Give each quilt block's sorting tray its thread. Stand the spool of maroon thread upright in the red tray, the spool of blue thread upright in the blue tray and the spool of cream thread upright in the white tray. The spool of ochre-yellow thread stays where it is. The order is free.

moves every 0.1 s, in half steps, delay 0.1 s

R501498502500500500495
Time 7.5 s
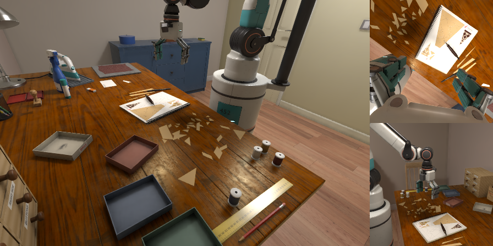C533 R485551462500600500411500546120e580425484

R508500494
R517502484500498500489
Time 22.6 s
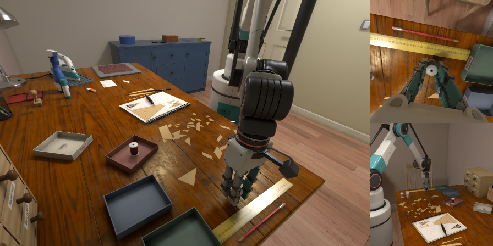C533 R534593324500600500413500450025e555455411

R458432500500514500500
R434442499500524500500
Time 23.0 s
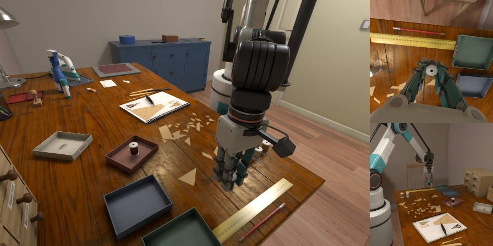C533 R523579323500600500408500462025e551452416

R401490495500530500500
R401496497499528502500
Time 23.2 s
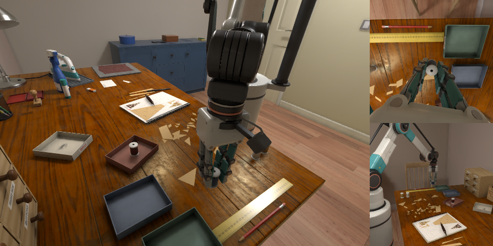C533 R512578322501600501404501472025e546454416

R402498498498528501500
R402502498498530501500
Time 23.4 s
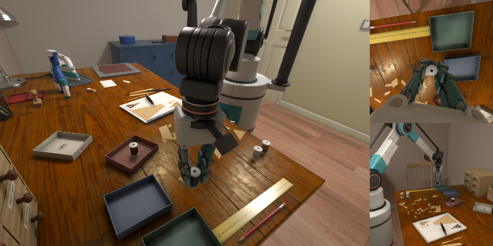C533 R501578322500600500401501483025e541456415

R403508496499528502500
R407518497499528502500
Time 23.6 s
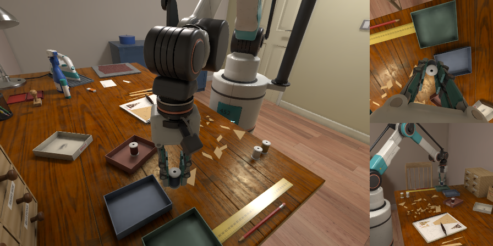C533 R490579321501600500400501495025e536460414

R421528497499524502500
R440534498500518500500
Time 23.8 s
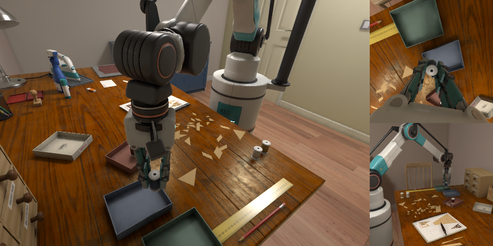C533 R480582321500600500400500505025e531465412

R465534500500512500500
R485526500
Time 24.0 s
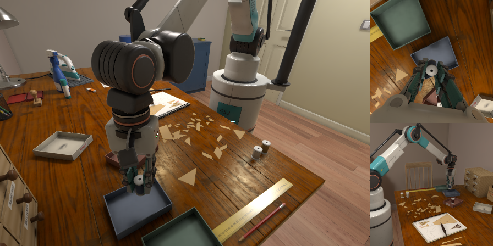C533 R474586320501600500401501511025e528469410

R498512501
hold
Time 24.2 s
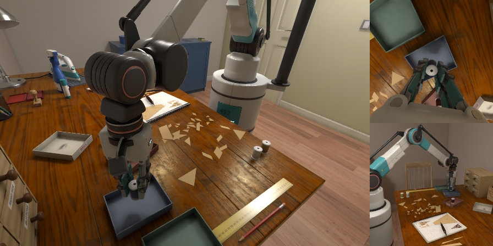C533 R473589320500600500401500512025e528470410

hold
hold
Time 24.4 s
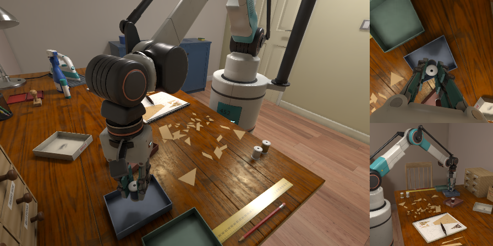C533 R473589320500600500401500512025e528470410

hold
hold
R502498501
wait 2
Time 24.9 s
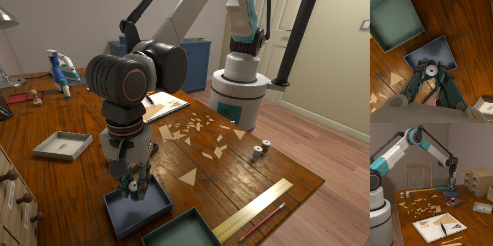C533 R473589320500600500401500512025e528470409

R501496502
hold
R501498502
R499508502
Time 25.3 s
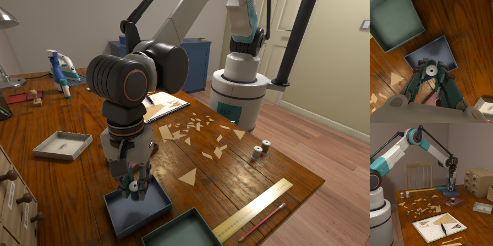C533 R473589320500600500401500512025e528470410

R499516502
R500522500
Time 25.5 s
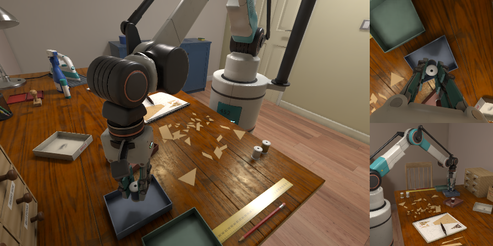C533 R473591320500600500401500512025e528471409

R502526501
R501522502
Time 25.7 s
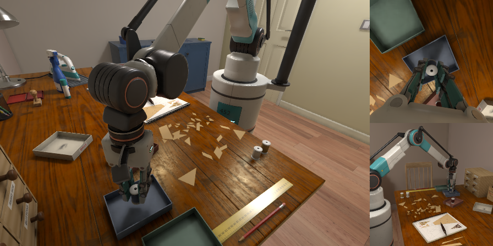C533 R473593320500600500401500512025e527473408

R499514502
R499506502
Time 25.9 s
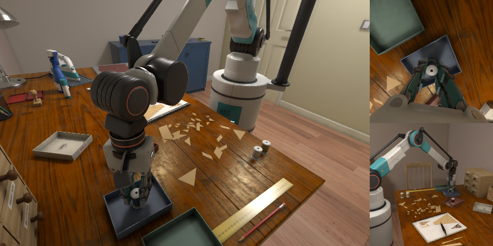C533 R473596320500600500401500512025e527474407

R499502502500500500526
hold
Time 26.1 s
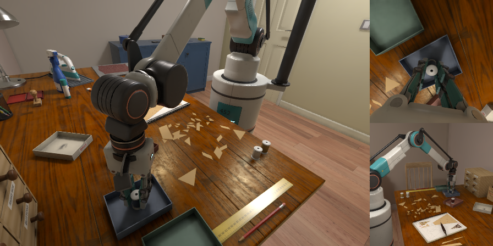C533 R473597320500600500401500512025e526474407

hold
hold
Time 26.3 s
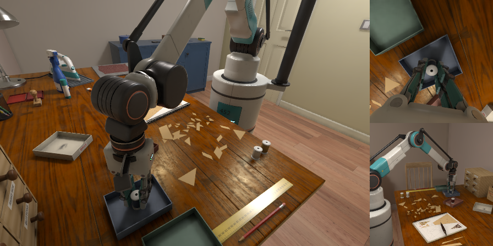C533 R473597320500600500401500512036e526474407

hold
hold
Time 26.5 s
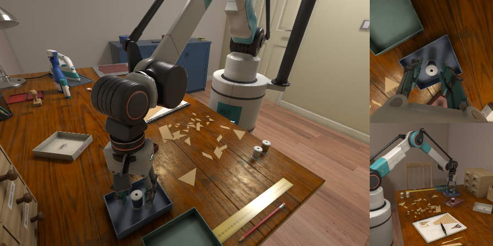C533 R473597320500600500401500512052e526474407

hold
hold
R501482502
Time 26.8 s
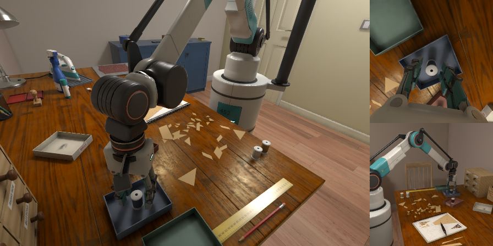C533 R473597320500600500401500512051e526474407

R503466503
R509444505500502500500
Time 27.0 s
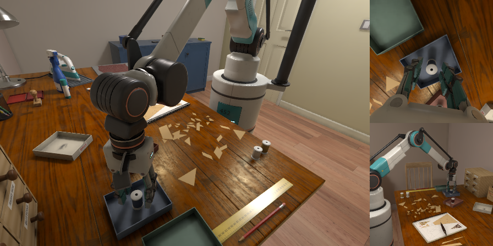C533 R473594320500600500401500512052e527472408

R520430510500504500500
R542434525499508502500
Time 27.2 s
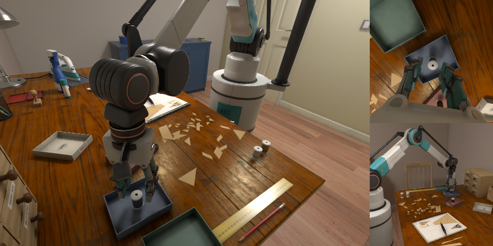C533 R475586321500600500401500514052e529467411

R568448537499514502500
R583466544500518500500
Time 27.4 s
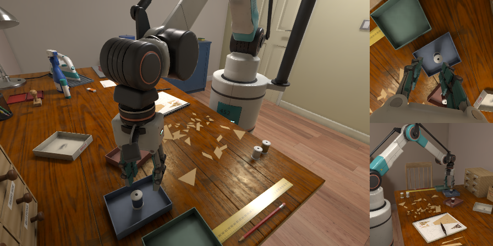C533 R483580325499600500402499519051e534460415

R588482548501518498500
R590492548501518498500
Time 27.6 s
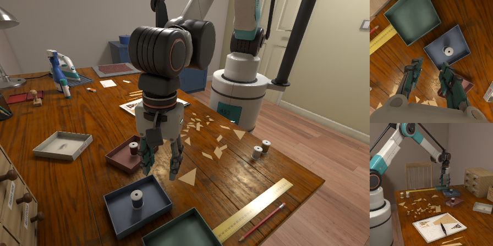C533 R492578330500600500403500526051e539454419

R590496548500520500500
R590498548500520500500
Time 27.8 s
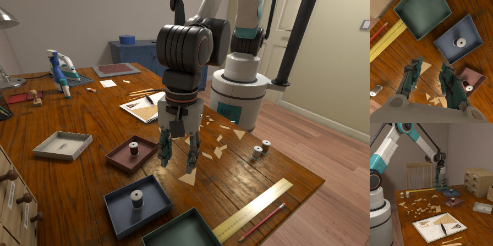C533 R503578335499600500406499533051e544449423

R590498548501520498500
R588498548501520498500
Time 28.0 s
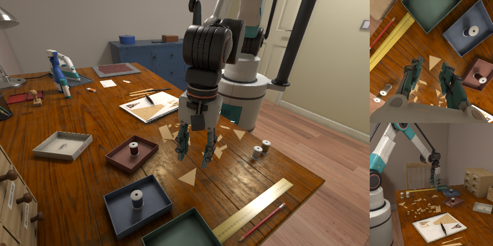C533 R513578341499600499409499541052e549445426

R588498548501518498500
R590498548501518498500
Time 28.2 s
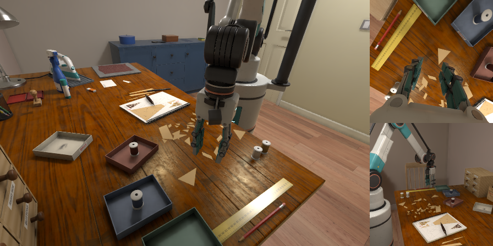C533 R523578346499600499412500547051e554442429

R590498548501520498500
R590498548501520498500
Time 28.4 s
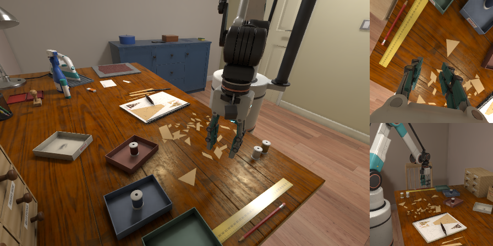C533 R533578351499600499416500554051e558439433

R590500548501520498500
R588504548501520498500
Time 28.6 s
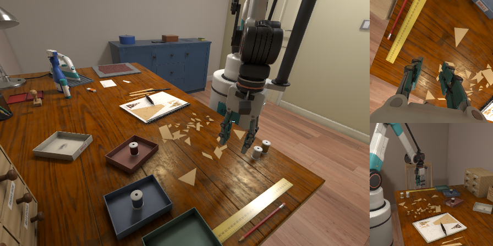C533 R543579356499600499420500560051e562437436

R586506547501518498500
R579512543501514498500
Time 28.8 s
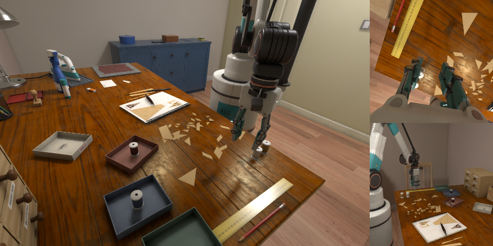C533 R553580362499600499425500566052e566435438

R568518537501510498500
R544520526501506498500
